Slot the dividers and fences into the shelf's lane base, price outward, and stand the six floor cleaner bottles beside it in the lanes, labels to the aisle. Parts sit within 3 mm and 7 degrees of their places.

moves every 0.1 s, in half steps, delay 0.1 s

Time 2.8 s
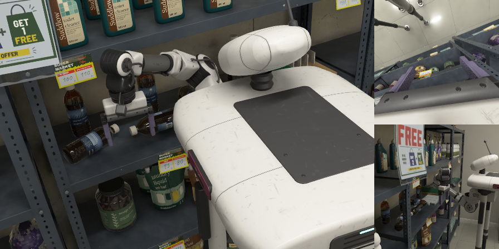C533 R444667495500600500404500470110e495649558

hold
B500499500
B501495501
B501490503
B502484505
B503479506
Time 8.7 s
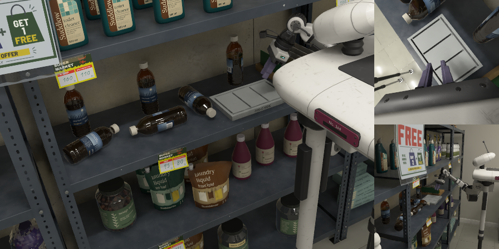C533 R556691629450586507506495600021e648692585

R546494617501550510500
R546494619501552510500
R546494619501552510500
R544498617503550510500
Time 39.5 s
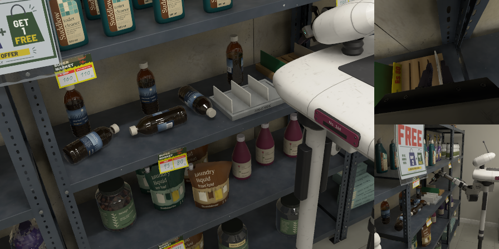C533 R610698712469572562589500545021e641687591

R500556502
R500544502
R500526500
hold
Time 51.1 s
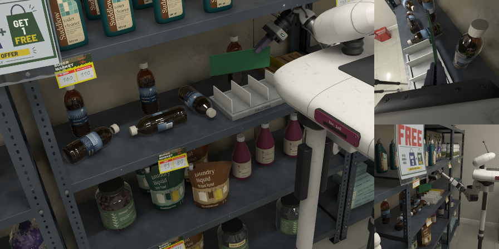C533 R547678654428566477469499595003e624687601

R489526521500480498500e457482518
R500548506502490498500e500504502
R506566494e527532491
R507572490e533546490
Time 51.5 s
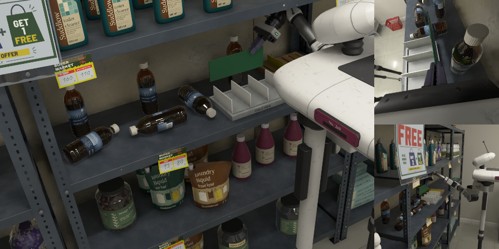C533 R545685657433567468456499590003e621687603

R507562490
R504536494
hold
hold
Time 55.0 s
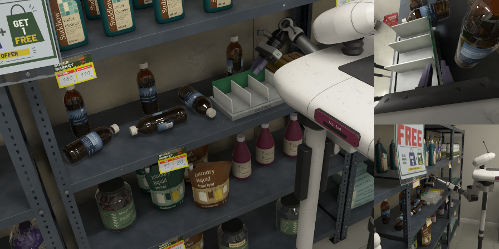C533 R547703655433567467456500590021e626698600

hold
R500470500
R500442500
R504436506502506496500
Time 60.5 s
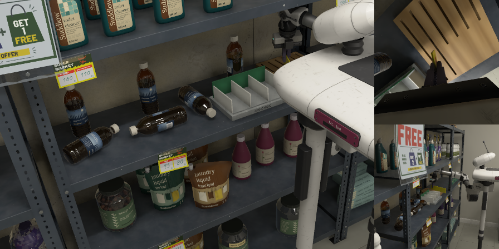C533 R585699661503598518600498495003e641659583

R516496383498552500500e550474437
R506498388498556500500e541492452
R494502396498558502500e530504468
R483504405498560502500e517500477
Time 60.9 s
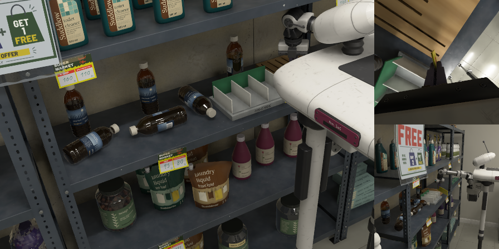C533 R587698638509598516591498458003e650656572

R473506416498560502500e506508496
R462508426500560502500e496500506
R453516439500560502500e485488511
R449520451500556502500e479492521
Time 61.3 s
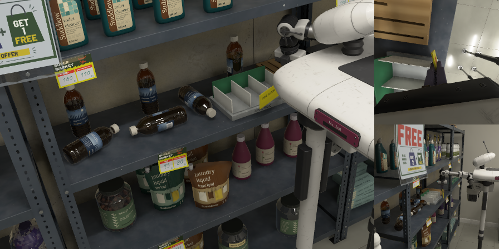C533 R580700623514598512566500425003e650655571

R452524469500544502500e478514535
R458526490502532502500e480518535
R469528512502518502500
R477526525500508502500
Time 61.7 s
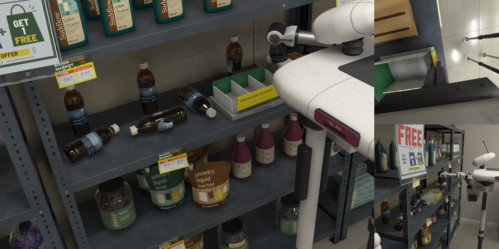C533 R572705620516598509545501411003e645657578

R487518521
hold
hold
hold
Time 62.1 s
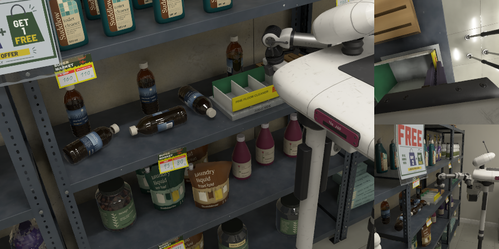C533 R570708623515598508544501410003e643658580

hold
hold
R500502500
R500506500498500502500
R500510500498500504500
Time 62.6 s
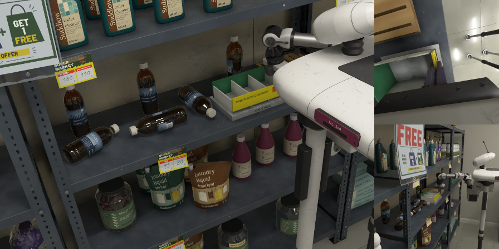C533 R570708623515599508545501411003e643659580

R500512500498500506500
R500512500
R500512500
R502510500
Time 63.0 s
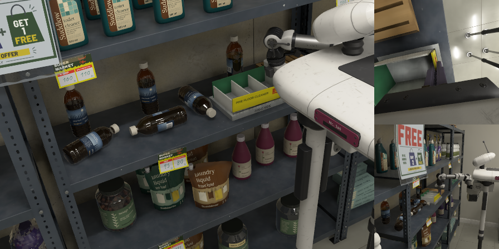C533 R570711623512599507545501411003e645660580

R504508502
R504504502
R502504502500502498500
R500506500502502496500
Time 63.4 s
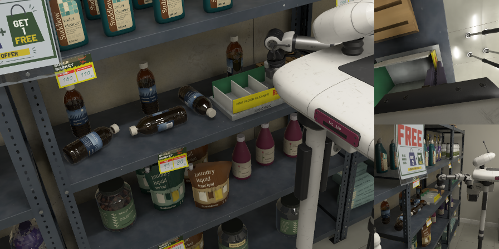C533 R571712623513599507544501410003e645661580

R500508500502500496500
R500512500
R500512500
R500514500500500498500
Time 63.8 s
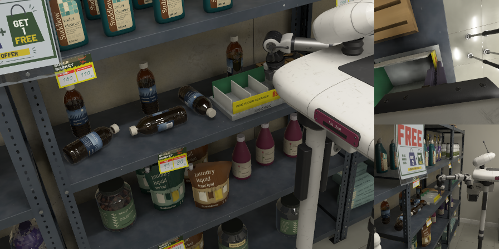C533 R571714623514599508544501410003e644661581

R500510500
R500506500
hold
hold
R500502500500500500518
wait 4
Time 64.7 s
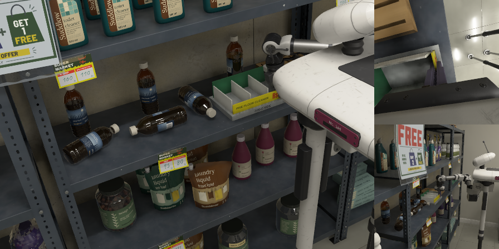C533 R571715623515598508544501410003e644661581

hold
hold
hold
hold
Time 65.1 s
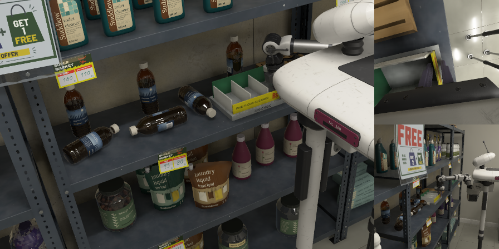C533 R571715623515598508544501410021e644661581

hold
R500468500500500500540
R500438500500498500540
R498432506502490498540
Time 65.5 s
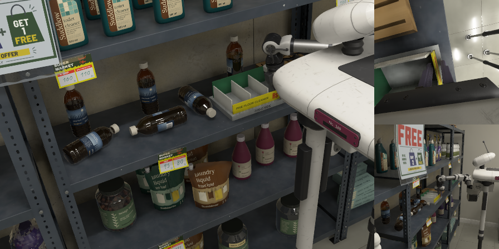C533 R571712623515598509544501410021e643658580

R497448514504482494540
R493462526507466490540
R492470536509454486540
R490476543513444485540
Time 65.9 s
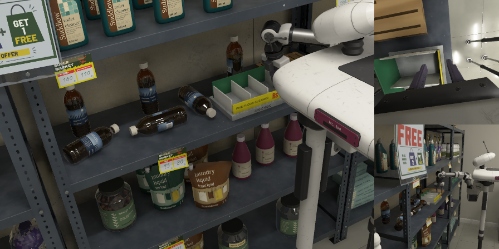C533 R570701627518597515559501419062e640655581

R487478547515440485532e489504511
R485480547517440487500
R483482547519440489500
R483484547521438491500
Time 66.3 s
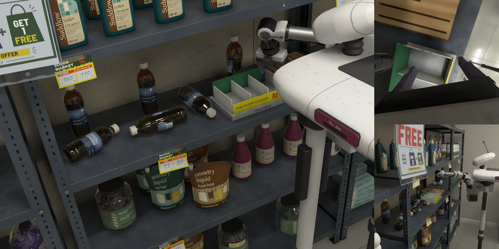C533 R567697636518593532587501450102e639656582

R481484547520438493500
R479482547522438495500
R479482547522438497500
R480482545522438499500
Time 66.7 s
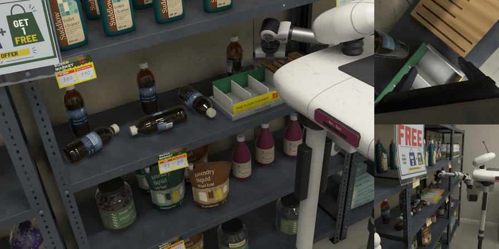C533 R563693646503586550600501492102e643661581

R478484545522440501500
R478484545522440505500
R476484543522438507500
R478482539520438509500
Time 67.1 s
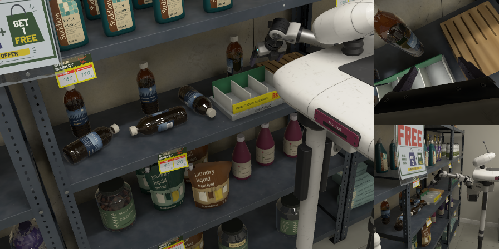C533 R558690655478578559594501534102e649672581

R476482537519438511500
R476482537517438513500
R474484537515438515500
R474484535515438517500
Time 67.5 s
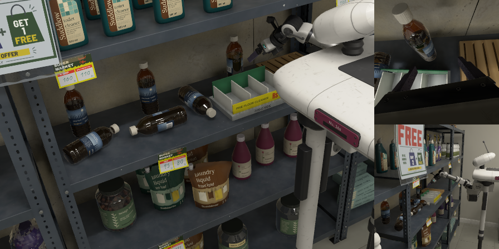C533 R553686662448568551570500571102e649686584

R476484533513438517500
R478484531511440519500
R478482529509440519500
R479484527507440520500
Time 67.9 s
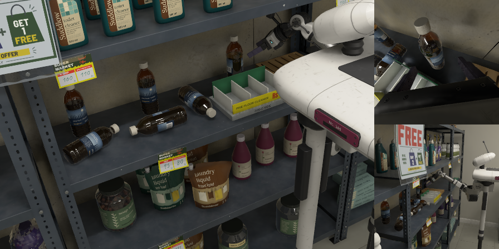C533 R548683669422556528535501594102e639697592

R481484525505442520500
R485486519503454516500
R491488514501466510500
R496494506500482506500
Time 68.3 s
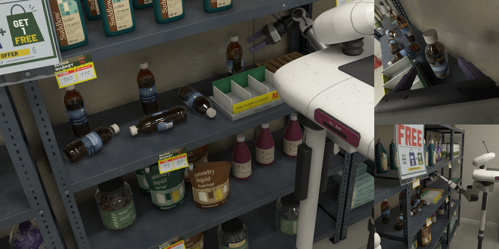C533 R545680673411546499499500600102e625696601

hold
hold
hold
hold
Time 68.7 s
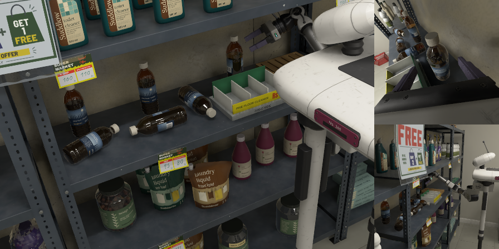C533 R544679674410544494493500600102e623695602

R484528503503490490500
R468556506503480480500
R458566506503476476500
R460560504503478480500
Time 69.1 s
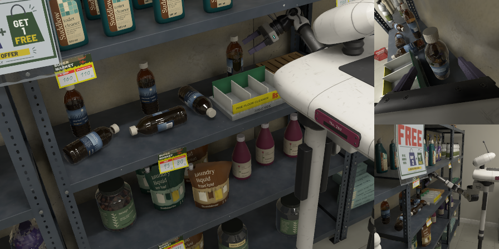C533 R540686675415552487485500599102e615693605

R456552496503486488500
R452544491
R457536490
R464526492
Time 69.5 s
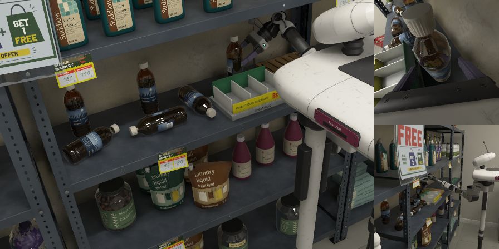C533 R531697674421558481476500597102e610695607

R480514495
hold
hold
hold
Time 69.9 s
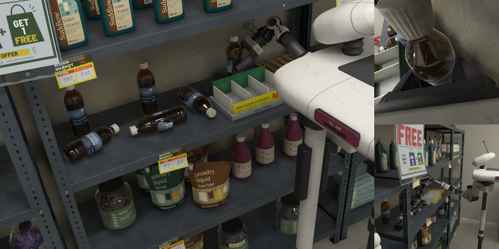C533 R528699673421558481476500597102e609697607

hold
R500500500500500498460
R500500500500500498460
R500500500500500500460
hold
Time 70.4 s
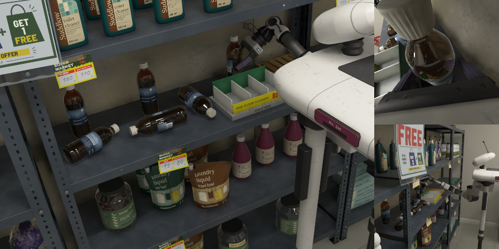C533 R528699673421558481476500597102e609696607

hold
hold
hold
R500500500500500500460
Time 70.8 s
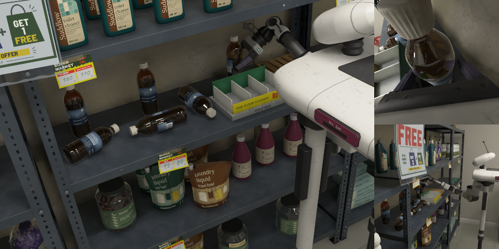C533 R528699673421558481476500597083e609696607

hold
hold
hold
hold
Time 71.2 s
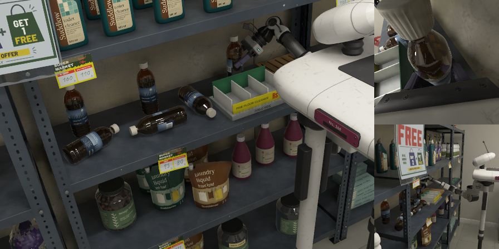C533 R528699673421558481477500597059e609696607

hold
hold
hold
R500474500
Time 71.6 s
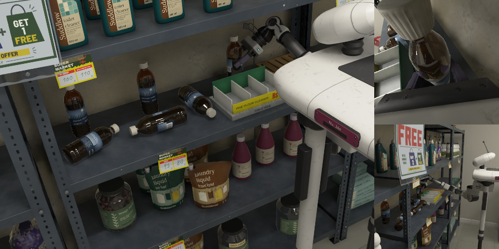C533 R528699673421558481477500597058e609696607

R498448500500504500490
R490438497502512500500
R484452493502524500500
R478472493500540500500
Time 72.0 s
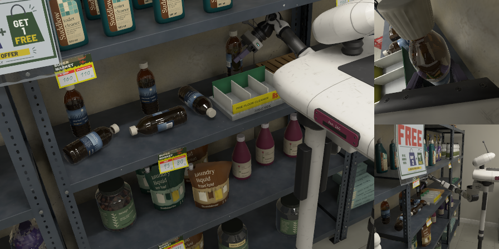C533 R527691673420559486482500598058e611692606

R472482492500552502500
R468486490500560502500
R467488486500564504500
R467490486500564502500e545480478
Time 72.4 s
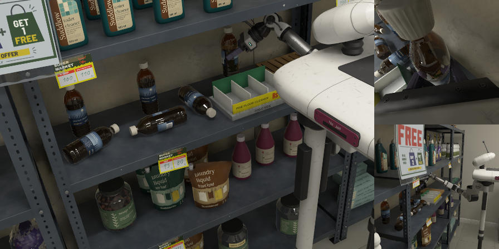C533 R521688671420558516519499598057e624693602

R469490486500564502500
R469490486500564502500
R471490484502564502500
R473492484502562500500e474434505
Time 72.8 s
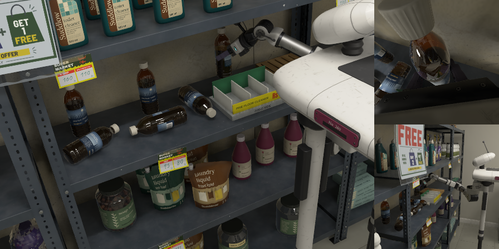C533 R514687668434557549560500580057e627682599

R475496483500560500500e455442512
R479504487500550502500
R485512489500538502500
R492528494500524502500
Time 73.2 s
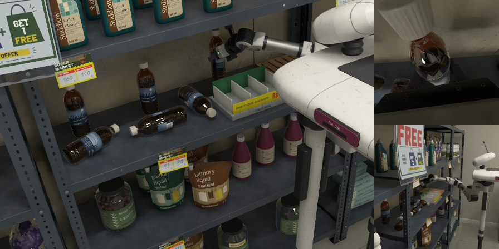C533 R509687665457557570585500552057e619674602

R496538496500512500500
R500528498500504500500
hold
R500496498
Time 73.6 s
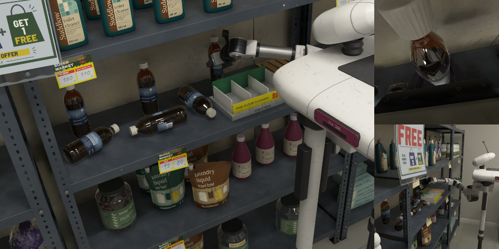C533 R508694665463557573589500545057e617676602

hold
hold
R502514500
R502528500
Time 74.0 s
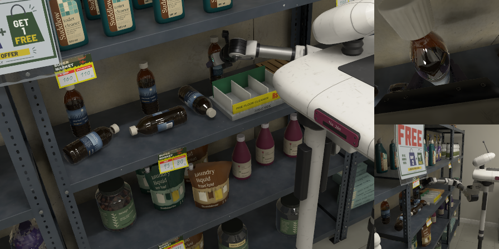C533 R508694665463557573589500545057e617676603

R502530500
R500518500502502500500
R500506498
hold
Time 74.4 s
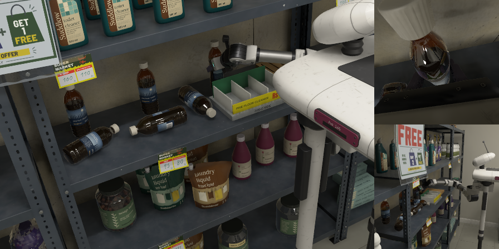C533 R508699665463557574590500545057e618678603

R500502498
hold
R500498500500500500500
R500498500
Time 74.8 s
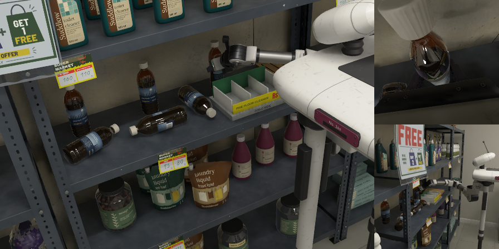C533 R508699665463556574590500544057e618679603

hold
hold
hold
hold
